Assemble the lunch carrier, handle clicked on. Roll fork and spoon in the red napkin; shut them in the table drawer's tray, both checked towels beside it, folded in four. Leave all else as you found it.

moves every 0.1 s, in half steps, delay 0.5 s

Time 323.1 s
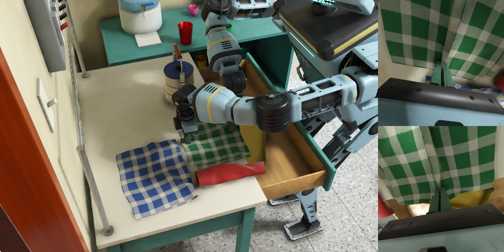C544 R526752502500600500471500596002e514664570 L486757490500600501529501404003e550685449

L501508498
hold
hold
hold
L501510498
hold
L501508498
hold
hold
hold
L501510498
hold
L501508498
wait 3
L501510498
hold
L501508498
hold
hold
L501510498
hold
L501508498
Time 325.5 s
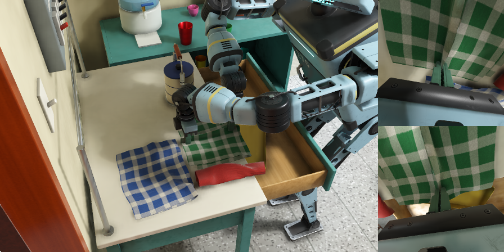C544 R526752502500600500471500596002e514664570 L486757490500600501529501404003e550685449

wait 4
L501510498498500499497
hold
hold
L501510498500500500504
hold
hold
R500496500 L501504498
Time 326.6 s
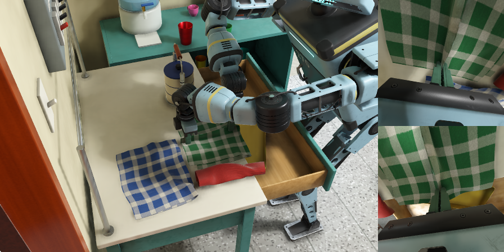C544 R526752502500600500471500596002e514664570 L486757490500600500529500404003e550685450

R500492500 L502498499498500499500
R500488500 L502488499
R501484502 L502478499
R501482502 L502474501
R502482501 L502476501
R502482501501500498500 L500476500
R502482501 L500476500
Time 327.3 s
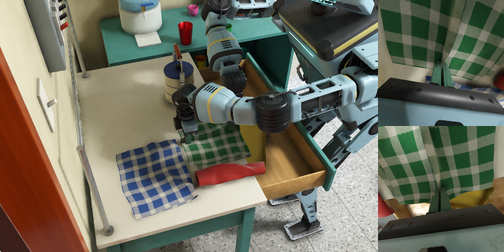C544 R526751502500600500471500596002e514663570 L486757490500600500529500404003e550685449

R502482501 L502476501
R504484501 L502476501
R504484501 L502476501
R502482501 L502476501
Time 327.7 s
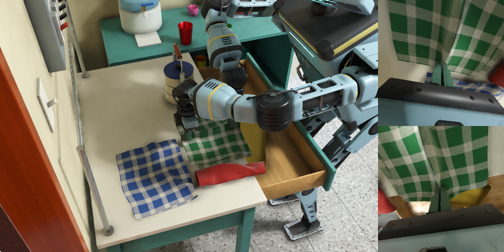C544 R526747502500600500471500596002e514661571 L486752490500600500529500404003e550683448

R500482500 L500476500
R502482501 L502476501
R502486501 L502480501e498482501
R502490501 L499486502
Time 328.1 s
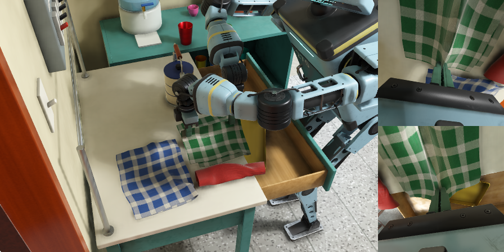C544 R527744502501600500471500596002e514659572 L487746490500600500529500404003e550680447

hold
L500500500
hold
hold
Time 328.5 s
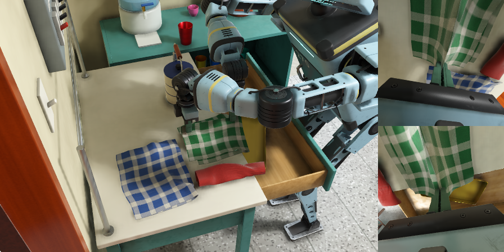C544 R527740502501600500471500596002e514657573 L487741490500600500529500404003e550677447

hold
R500492500499502502500 L500492500
R500484500 L500482500499502502500
R500472500499500504500e505478504 L500472500501502504500
R500466500499500504500e507472504 L502466501499500504500
R502466501499500504500e506474506 L502464501499498504500
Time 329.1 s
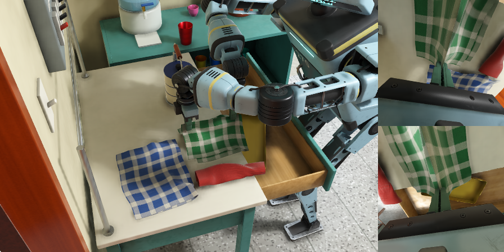C544 R527738502501600500471500596002e514656573 L487739490500600500529500404003e550675447

R503468503499500504500e506476508 L501466502499500504500
R503468503499500504500 L503468503
R504468501499500504500 L505468504499500504500
R505472504499500504500 L506470502
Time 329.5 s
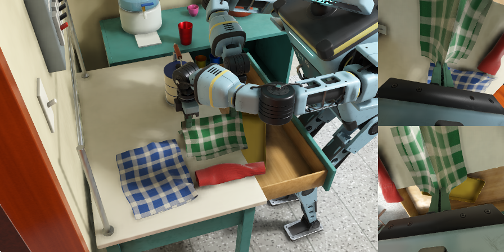C544 R527734502498600499471500596002e515654574 L487735490498600500529500404003e551674446

R507472504499500504500 L505470504499500504500
R507474504 L507474504499500504500
R507474504499500504500 L507474504499500504500
R509476505499500504500 L507474504499500504500
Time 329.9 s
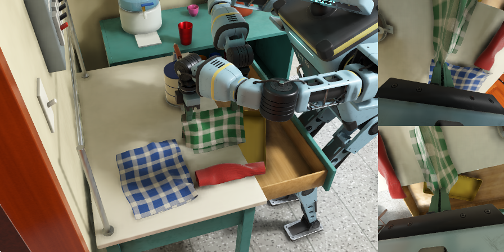C544 R528727503495600498471500596002e516648575 L488728490496600499529500404003e552669445

R508480507499500504500 L509476505499500504500
R507484504 L509484505
R507488504499500502500 L505488504499500502500
L501494502
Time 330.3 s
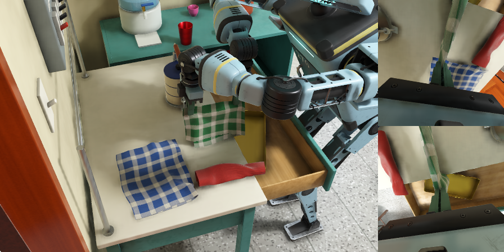C544 R529721503493600497471500596002e517644577 L489721491492600498529500404003e553666443

hold
hold
L500500500
hold
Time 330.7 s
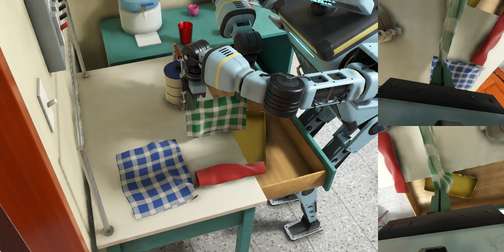C544 R531716504490599497471501596002e518641578 L491717492490599497529500404003e554663442

hold
hold
hold
hold
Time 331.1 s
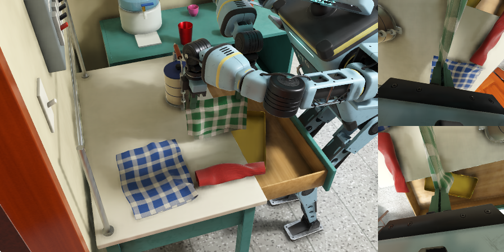C544 R531716505490599496471500596002e519640578 L491716492490599497529500404003e554663442

hold
hold
hold
hold
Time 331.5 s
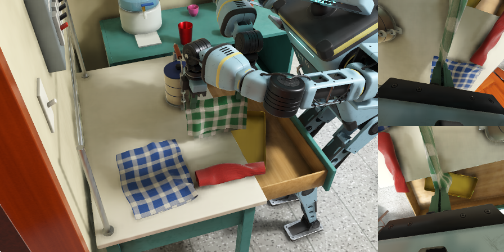C544 R531716505490599496471500596002e518640578 L491716492490599497529500404003e554663442

hold
hold
hold
hold
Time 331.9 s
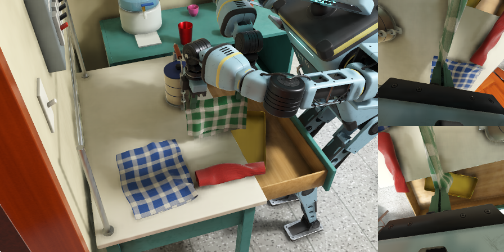C544 R531716505490599496471500596002e518640578 L491716492490599497529500404003e554663442

hold
hold
hold
hold
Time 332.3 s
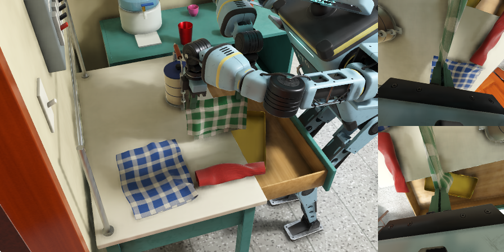C544 R531716505490599496471500596002e518640578 L491716492490599497529500404003e554663442

hold
hold
hold
hold
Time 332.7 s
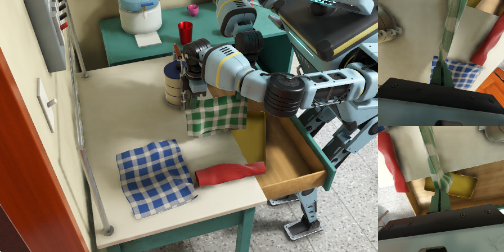C544 R531716505490599496471500596002e518640578 L491716492490599497529500404003e554663442

hold
hold
hold
R512500508500498500500 L512498508500498500500e502488499
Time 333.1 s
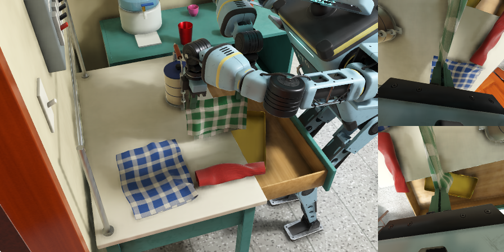C544 R531716505490599496471500596002e518640578 L491716492490599497529500404003e554663442

R527500521502494501500 L528498517500496500500
R541498536502490501500 L545498524500490500500
R550498549501488498500e504482528 L556500530501486498500
R550500557501484498500 L559498533500484500500
R548500561500482500500 L560500535500482500500
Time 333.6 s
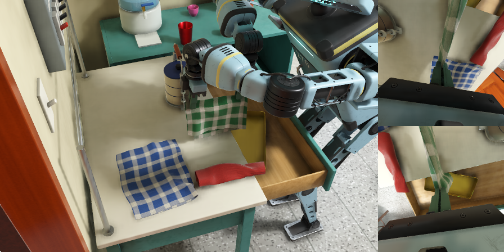C544 R531716505490599496471500596002e518640578 L491716492490599497529500404003e554663442

R545500566500478500500 L558500537500478500500
R540500567502476501500 L554502535499476498500e500486508
R529500557502478499500 L544500528499478498500
R517500539501484498500 L532500520500484500500
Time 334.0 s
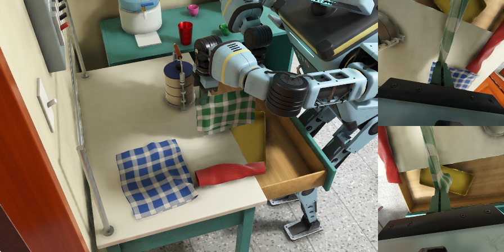C544 R539716512490599496465500594002e519638582 L500716497490599497535500406003e555661440

R509502519 L516500509
L503500503
L498500499501498498500
hold
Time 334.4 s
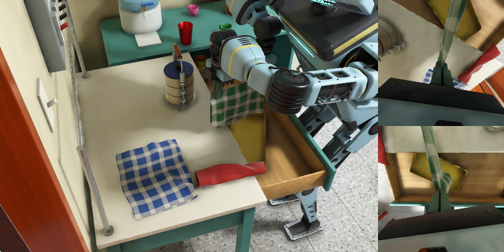C544 R550716527490599495449500586002e519635592 L514716506491599494551500414003e555659440

L500500500500500500500
R500500500500498500500
B500499498
B499497490
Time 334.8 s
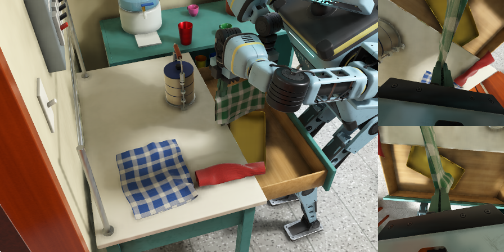C544 R552716531492599494445500583002e518636596 L517716507491599494555500417003e555658441

B497494477
B495490462
B494486449
B493483439
